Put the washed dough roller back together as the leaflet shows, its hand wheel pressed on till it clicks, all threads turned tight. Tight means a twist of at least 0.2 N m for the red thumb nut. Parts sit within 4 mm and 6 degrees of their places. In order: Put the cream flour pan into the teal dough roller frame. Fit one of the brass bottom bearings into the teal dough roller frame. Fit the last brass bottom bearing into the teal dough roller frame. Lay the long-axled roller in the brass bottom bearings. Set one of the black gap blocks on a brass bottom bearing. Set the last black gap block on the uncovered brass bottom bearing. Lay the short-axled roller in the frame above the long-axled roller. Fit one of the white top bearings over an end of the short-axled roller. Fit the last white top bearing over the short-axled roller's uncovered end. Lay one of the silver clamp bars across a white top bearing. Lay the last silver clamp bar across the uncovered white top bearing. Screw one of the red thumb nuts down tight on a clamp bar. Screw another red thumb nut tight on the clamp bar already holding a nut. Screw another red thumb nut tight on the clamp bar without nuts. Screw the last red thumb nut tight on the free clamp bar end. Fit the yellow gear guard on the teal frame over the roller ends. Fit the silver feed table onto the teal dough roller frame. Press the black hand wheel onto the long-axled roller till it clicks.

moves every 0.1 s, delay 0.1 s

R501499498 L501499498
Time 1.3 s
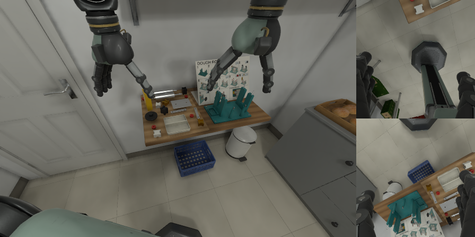C545 R540546329500600500402500521126t500425645i523574647m500574647r477574647e573477257 L461553332501600499598499479126t500576645i523426647m500426647r477426647e406483279 E512544

E490502
E466508
E433517
R500500499 E401525
E380530
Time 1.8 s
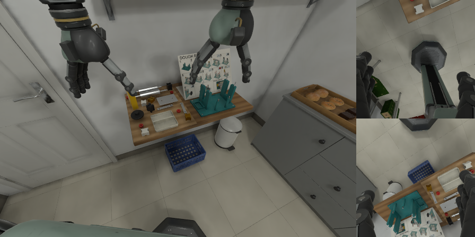C548 R515545337500600500400500498126t500425645i523574647m500574647r477574647e565476274 L438552320501600499600499503126t500576645i523426647m500426647r477426647e397482256 E499548

E373532
E384529
L501499499 E409523
R502499499 E444514
hold
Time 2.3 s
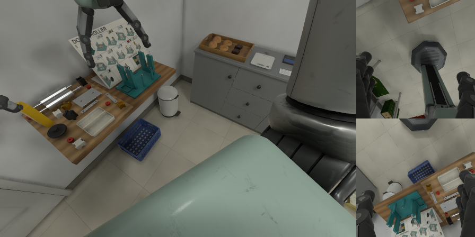C556 R454542330500600500417500444126t500425645i523574647m500574647r477574647e530473304 L398549275501600500583499556126t500576645i523426647m500426647r477426647e399479198 E466556

hold
hold
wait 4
L502500500
L503501501500501499500
L504502502
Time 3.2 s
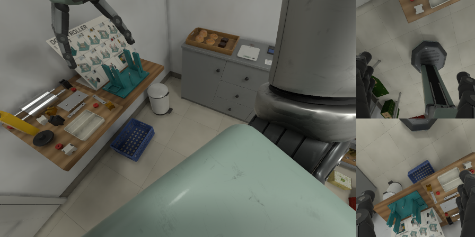C557 R451542328500600500419500441126t500425645i523574647m500574647r477574647e527473305 L397549271501600500581499559126t500576645i523426647m500426647r477426647e400479195 E464556

L505503503501502498500e492506503
L506505503501503497500e488509504
L507506504501504496500e487509504
L509506506502504495500e486511505
L510507506502504494500e484514505
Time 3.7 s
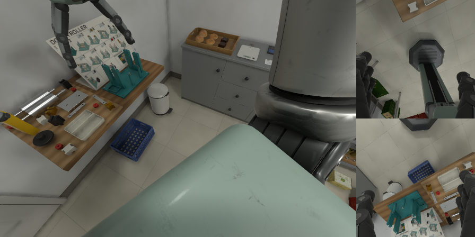C557 R451542328500600500419500441126t500425645i523574647m500574647r477574647e527473305 L399552273506600501583494555126t500576645i523426647m500426647r477426647e396482196 E464556

L511508506503505494500e482516505
L511507507503505493500e480518504
L512507507504505492500e479520504
L512507506504505491500e479523503
L511507506505505490500e478526502
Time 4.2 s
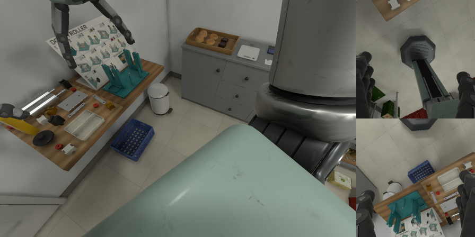C557 R451542328500600500419500441126t500425645i523574647m500574647r477574647e527473305 L405557278521598506586479546126t500576645i523426647m500426647r477426647e383494198 E464556

L510506505506504490500e479528500
L509505504506503490500e479529498
L507504504507502490500e480532497
L504502503507501490500e481533494
L502501501508500490500e483535491
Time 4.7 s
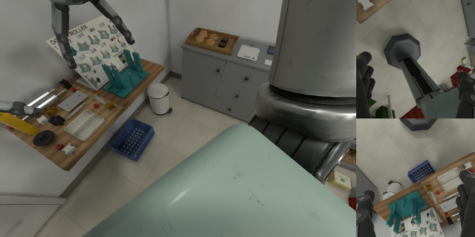C557 R451542328500600500419500441126t500425645i523574647m500574647r477574647e527473305 L410560281539591515583458537126t500576645i523426647m500426647r477426647e372510196 E464556

L499501500508499490500e485535489
L495501498508498490500e487536486
L491499497509496490500e490536482
L488499494509495491500e494533479
L485500492508494493500e496532476
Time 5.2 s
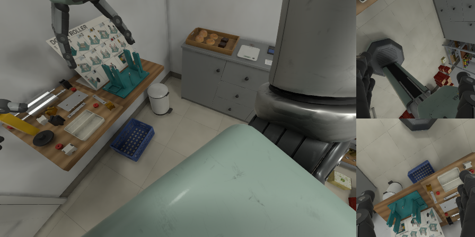C557 R451542328500600500419500441126t500425645i523574647m500574647r477574647e528473305 L407560280553580529573440533126t500576645i523426647m500426647r477426647e367526189 E464556

L481500490508492494500e499531474
L478500487507490495500e502528470
L475500484506489496500e506522468
L474500481506489498500e509519468
L473500479505488500500e511516469
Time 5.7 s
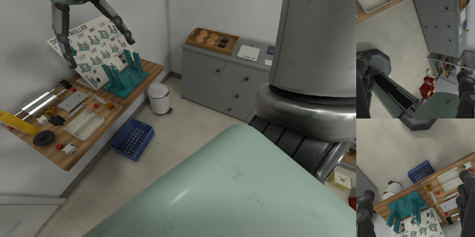C556 R451542328500600500419500441126t500425645i523574647m500574647r477574647e528473306 L393560274553568550559428535126t500576645i523426647m500426647r477426647e369544169 E464556

L472500476503488501500e514508469
L473499473502488502500e516502467
L473499471501487504500e519499467
Re498501501 L474500468499488505500e520494469
L476498467498489506500e522488471
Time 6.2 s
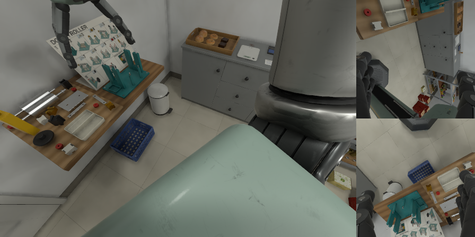C556 R451542328500600500419500441126t500425645i523574647m500574647r477574647e528473306 L379560261539567563553428544126t500576645i523426647m500426647r477426647e376546154 E464556

L477497465496489508500e524481473
L480493466495491509500e523477476
L485492470494493509500e521474483
L488490473493493510500e521471487
L490488477492494510500e521468490
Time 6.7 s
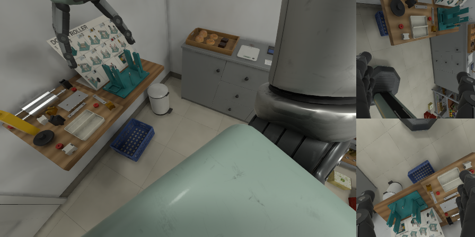C556 R451542329500600500419500441126t500425645i523574647m500574647r477574647e527473306 L365558242515577562555441560126t500576645i523426647m500426647r477426647e391532139 E464556

L493486480491496510500e520465495
L495486483491498511500e519464499
L498488485490500510500e518464503
L501491483488502509500e519462506
L503495481486504507500e519462509
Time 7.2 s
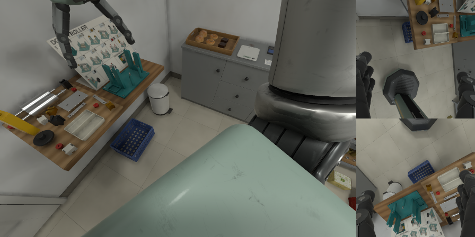C556 R451542329500600500419500441126t500425645i523574647m500574647r477574647e527473306 L361551232496588547561464571126t500576645i523426647m500426647r477426647e402512138 E464556

L505499479485506504500e519463512
L507501479486507502500e518467514
L508500479487507500500e517470515
L508499481488507499500e515472516
L508499483489507499500e513475516
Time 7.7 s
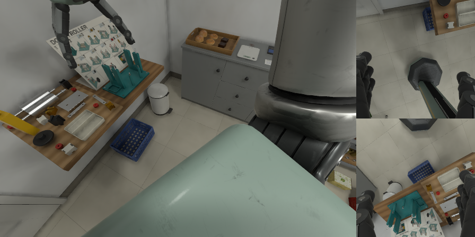C556 R451542329500600500419500441126t500425645i523574647m500574647r477574647e527473306 L363551221495597525570485569126t500576645i523426647m500426647r477426647e411498143 E464556

L508498486490506499500e512478516
L508497488491505499500e511480517
L508496491492504499500e509483516
L507496492493504499500e507485514
L506497494495504499500e506488512
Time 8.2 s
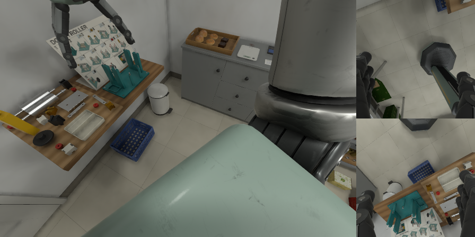C556 R451542329500600500419500441126t500425645i523574647m500574647r477574647e527473306 L367550214499600508577496563126t500576645i523426647m500426647r477426647e418486151 E464556

L505498495496503499500
L504498496497502499500
L504497498498501500500
L503498499
L502499499499500500500
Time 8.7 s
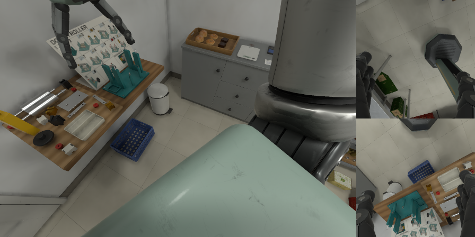C556 R451542329500600500419500441126t500425645i523574647m500574647r477574647e527473306 L369549211501600501580499559126t500576645i523426647m500426647r477426647e420482156 E464556

hold
hold
hold
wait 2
L504498500
hold
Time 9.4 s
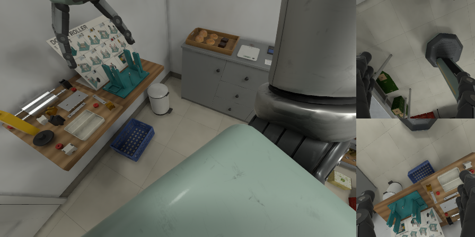C556 R451542329500600500419500441126t500425645i523574647m500574647r477574647e527473306 L369549211501600500580499559126t500576645i523426647m500426647r477426647e420481156 E464556

hold
L502499499
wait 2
R502497500 L502496500
R502491500e499492499 L502491500e500491501
R502485499e500485501 L502485500e499485500
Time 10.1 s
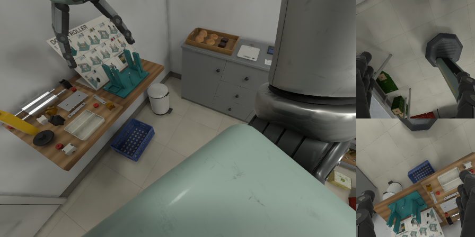C556 R451541329500600500419500441126t500425645i523574647m500574647r477574647e527473306 L369549211501600500581499559126t500576645i523426647m500426647r477426647e421481156 E464556

R502481499e499481501 L502480499e498481500
R502477500e498480498 L502476499e500479502
R502474500e497478496 L501474500e501477504
R502475500e498479497 L501475500e501477504
R502479500e498480499 L502477500e500479502
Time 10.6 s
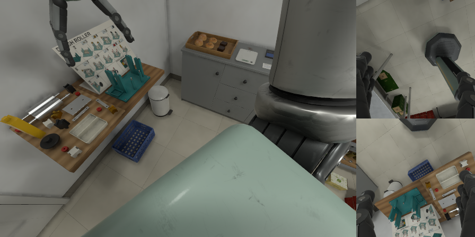C556 R451540328500600500419500441126t500425645i523574647m500574647r477574647e527473305 L369548211501600500580499559126t500576645i523426647m500426647r477426647e422480157 E464556

R502481500e499481501 L502480500e498481500
R502480499e499480501 L502480500e498480500
R502479499e499480501 L502479499e499479500
R502478500e498479500 L502478499e500479501
R502479500e498480500 L502478499e499479501
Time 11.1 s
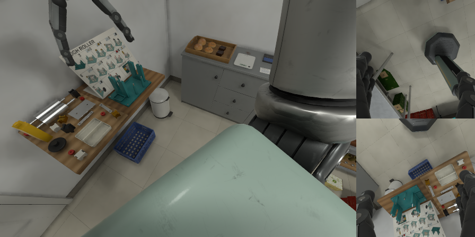C556 R451540328500600500419500441126t500425645i523574647m500574647r477574647e527472304 L369547211501600500580499559126t500576645i523426647m500426647r477426647e422479157 E464556

R502479500e498480500 L502478500e499479501
R502479500e499480500 L502478500e499479501
R502480499e499480500 L502479500e499480501
R502480499e499481501 L502480500e498480500
R502480500e499480501 L502480500e498480500
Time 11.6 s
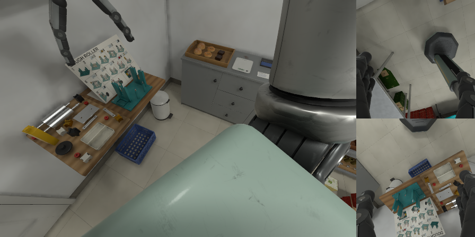C556 R451540328500600500419500441126t500425645i523574647m500574647r477574647e527473304 L369547211501600500580499559126t500576645i523426647m500426647r477426647e422480157 E464556

R502479500e499480501 L502479499e499479500
R502478499e498480500 L502478499e499479501
R502480500e499480501 L502479500e499480501
R502484500e500481504 L502483500e496482499
R502489500e500486505 L502489500e496487498
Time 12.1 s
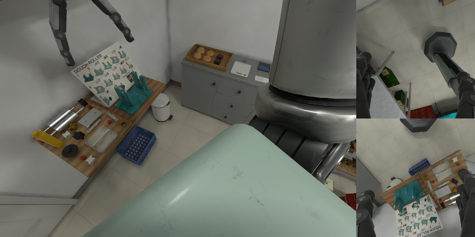C556 R451541329500600500419500441126t500425645i523574647m500574647r477574647e527472305 L369548211501600500580499559126t500576645i523426647m500426647r477426647e421480157 E464556

hold
hold
hold
L502498499
hold
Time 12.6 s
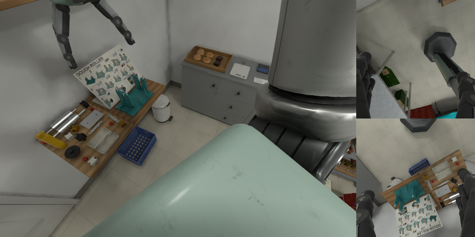C556 R451542329500600500419500441126t500425645i523574647m500574647r477574647e527473306 L369549211501600500580499559126t500576645i523426647m500426647r477426647e421481156 E464556

hold
R503501500500499500500
R503507504500497500500
R504516509500494499500
R506526513500490497500e496510518
R509536516500486497500e496515525
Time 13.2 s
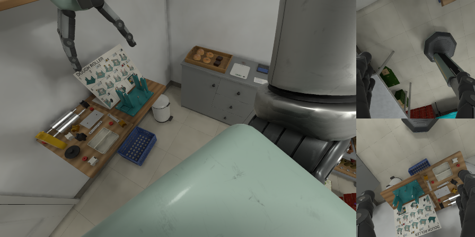C556 R452547331502600500423501436126t500425645i523574647m500574647r477574647e527476311 L369549211501600500580499559126t500576645i523426647m500426647r477426647e421481156 E464556

R510545519500482497500e498519529
R513553519500479496500e497523532
R516560517499476496500e498527535
R518566514498473497500e500533538
R521570510498472497500e501538538
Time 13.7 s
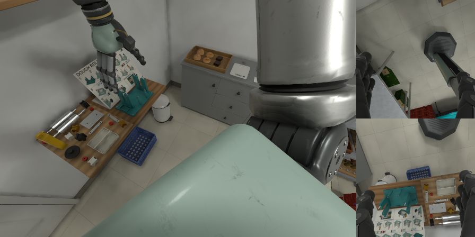C556 R458576341509600501454505411126t500425645i523574647m500574647r477574647e526490329 L369549211501600500580499559126t500576645i523426647m500426647r477426647e421481156 E464556

R523573505497470497500e503541537
R525573499496469499500e505544535
R528573493496468500500e508547532
R529569487496469500500e511549529
R530565482496470501500e513549525
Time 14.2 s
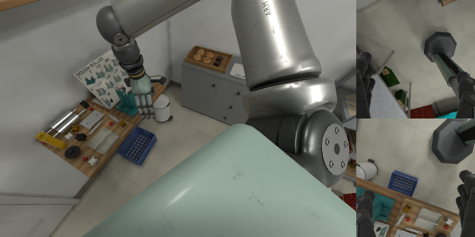C557 R469613342513599501505500400126t500425645i523574647m500574647r477574647e529509344 L369549211501600500580499559126t500576645i523426647m500426647r477426647e421481156 E464556

R530558478495471502500e513546519
R529553474495473503500e516545516
R527545474496476503500e515542512
R526537474497479503500e517537509
R523530475497481503500e516533506
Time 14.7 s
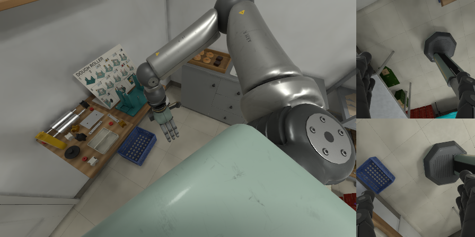C557 R486647329510600498559493420126t500425645i523574647m500574647r477574647e538538355 L369549211501600500580499559126t500576645i523426647m500426647r477426647e421481156 E464556

R520524477497484503500e515527504
R516518481498488503500e512521502
R513512485499491502500e508515501
R508507490499494501500e504511500
R504503495e502505500
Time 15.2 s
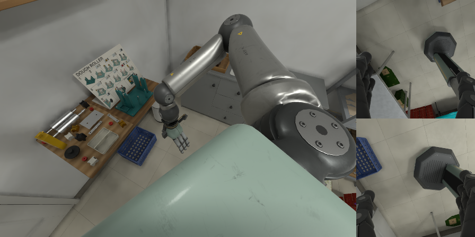C557 R494657319506600496577493436126t500425645i523574647m500574647r477574647e543548356 L369549211501600500580499559126t500576645i523426647m500426647r477426647e421481156 E464556

hold
hold
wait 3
R502499499
hold
hold
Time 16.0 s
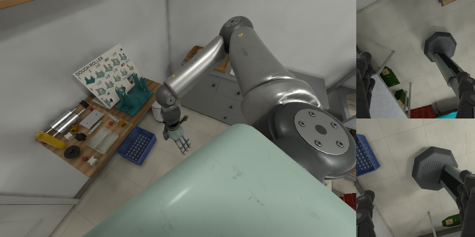C556 R495657318506600496578493438126t500425645i523574647m500574647r477574647e544548356 L369548211501600500580499559126t500576645i523426647m500426647r477426647e421481156 E464556

hold
B502501501
B507506503
B514513506
B522519508
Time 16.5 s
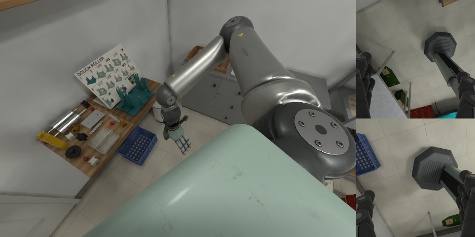C556 R494657318505600496578493438126t500425645i523574647m500574647r477574647e544548356 L369548211501600500580500559126t500576645i523426647m500426647r477426647e420481157 E464556

B529524511
B536530514
L496501500 B540535516
B544539518
B547541519
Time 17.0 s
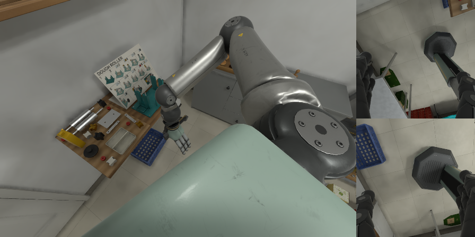C557 R495658318506600495578493438126t500425645i523574647m500574647r477574647e544548356 L369548211501600499581499559126t500576645i523426647m500426647r477426647e421481156 E464556

B549543520
B551545520
B551545520
B549542520
R501499499 B547540519
